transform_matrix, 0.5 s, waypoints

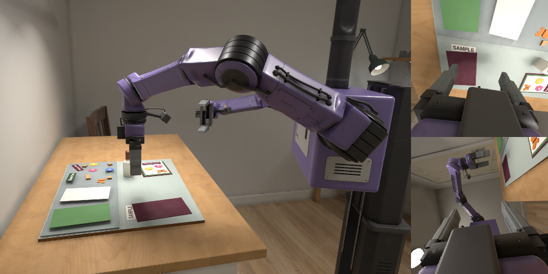R 464 -260 1036, 8 100 0, 0 0 -100, 94. L 604 124 967, 0 0 -100, 35 -94 0, 94. Base. Camera 323 931 1268, 10 -96 -25, -99 -11 4
right matrix: 0.997 0.001 0.079 0.464 -0.079 0.003 0.997 -0.260 0.001 -1.000 0.003 1.036; gripper: 0.094
left matrix: 0.937 0.349 0.001 0.604 0.349 -0.937 -0.002 0.124 0.000 0.002 -1.000 0.967; gripper: 0.094
base: 0.000 0.000 0.000

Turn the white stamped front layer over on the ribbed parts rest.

right matrix: 0.997 0.002 0.073 0.463 -0.073 0.003 0.997 -0.261 0.001 -1.000 0.003 1.037
left matrix: 0.937 0.350 -0.006 0.603 0.350 -0.937 0.007 0.124 -0.003 -0.008 -1.000 0.968
base: 0.106 -0.002 -0.027
